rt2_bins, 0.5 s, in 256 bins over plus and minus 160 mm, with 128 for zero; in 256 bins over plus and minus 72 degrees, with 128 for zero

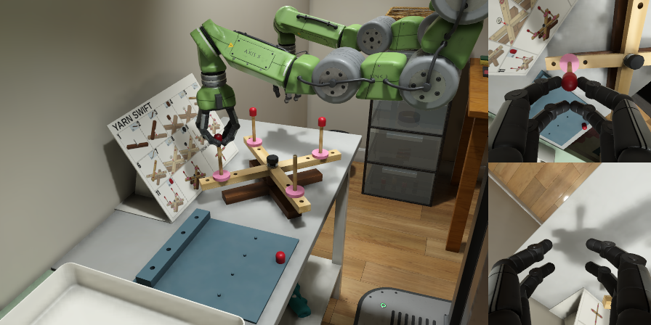R 557 -333 145, 0 0 -100, -72 70 0, 45, tips 19 -30 147, 18 30 147, -18 30 146, -18 -30 146. L 592 148 204, 0 0 -100, -81 -59 0, 17, tips 19 16 146, 18 -17 146, -18 -7 143, -18 8 143. Base. Camera 143 1050 703, 34 -80 -49, -93 -36 -5

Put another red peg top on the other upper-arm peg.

0 128 128 128 128 128 128 164 128 128 128 128 128 128 128 128 128 128 128 128 129 128 123 128 128 128 251 128 130 129 128 123 130 128 128 128 128 128 128 128 128 128
